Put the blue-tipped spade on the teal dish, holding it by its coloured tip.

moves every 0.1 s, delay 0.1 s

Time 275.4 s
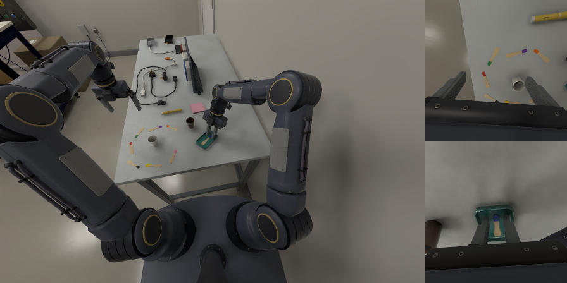C557 R493651353478593471578500438025e544554315 L399612360500600500600500509110e414544283

R501498499
R501494499
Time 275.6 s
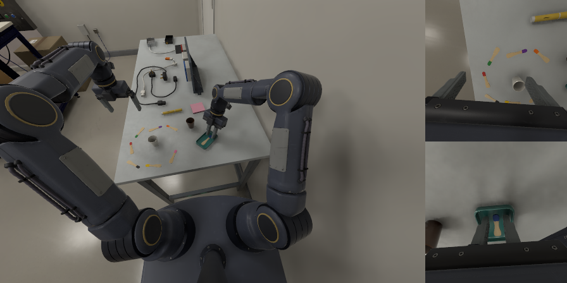C557 R493651353478593471578500438025e544554315 L399612360500600500600500509110e414544283

R501486499
R501476498
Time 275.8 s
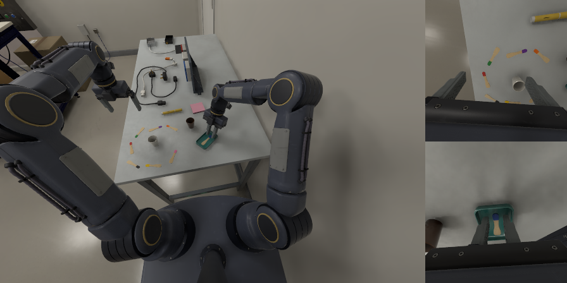C557 R493650353478593471578500438025e545554315 L399612360500600500600500509110e414543283

R502468495500500501506
R504463491
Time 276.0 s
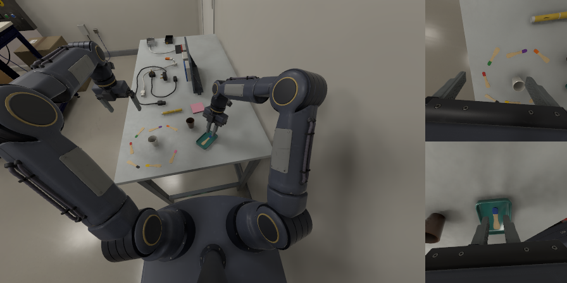C557 R493644353478593471578500438025e545552313 L399612360500600500600500509110e414544283

R506464488500500500527
R508465485
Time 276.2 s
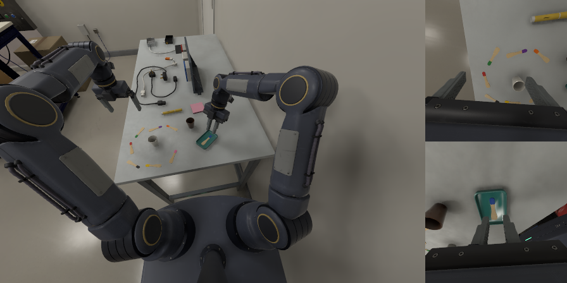C557 R494637351477593472578500438025e547549310 L399612360500600500600500509110e414544283

R508471484500500500530
R506480487
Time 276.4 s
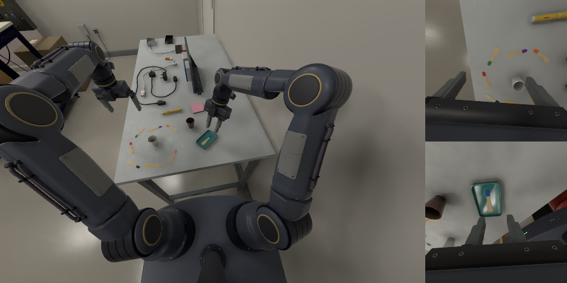C557 R495630348477593472578500438046e549545306 L399612360500600500600500509110e414544283

R504490492
R502496497
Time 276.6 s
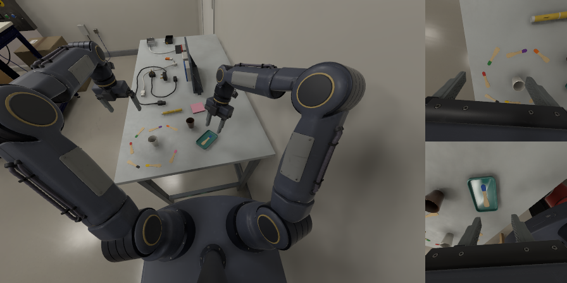C557 R496626345477593472578500438055e551542302 L399612360500600500600500509110e414544284

hold
hold
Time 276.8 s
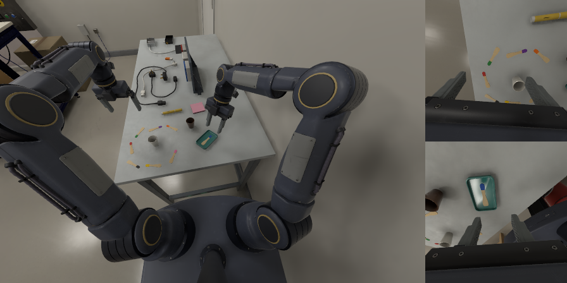C557 R497626345477593471578500438055e551542302 L399612360500600500600500509110e414544283

hold
hold
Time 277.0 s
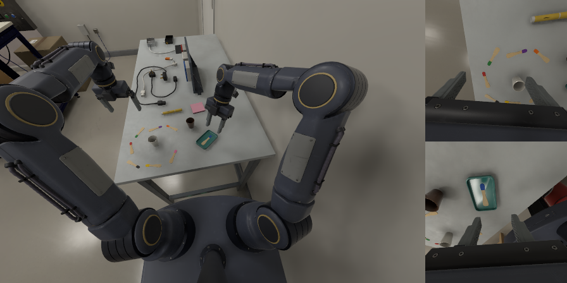C557 R497626345477593471578500438055e551542302 L399612360500600500600500509110e414544283

hold
hold
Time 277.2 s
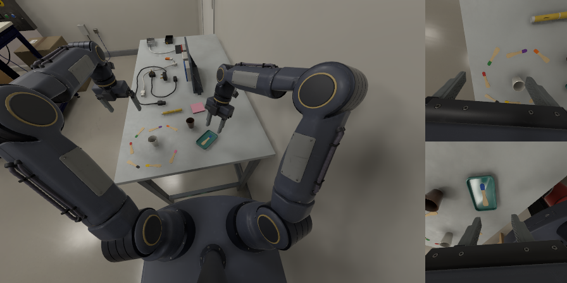C557 R497626345477593471578500438055e551542302 L399612360500600500600500509110e414544283

hold
hold
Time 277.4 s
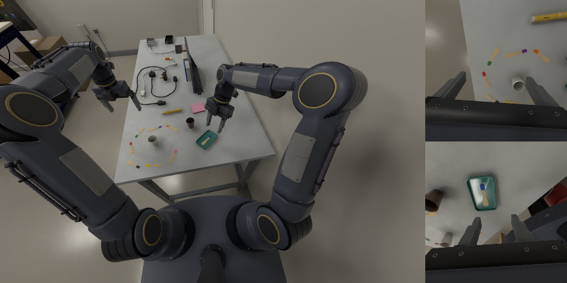C557 R497626345477593471578500438055e551542302 L399612360500600500600500509110e414544283

done
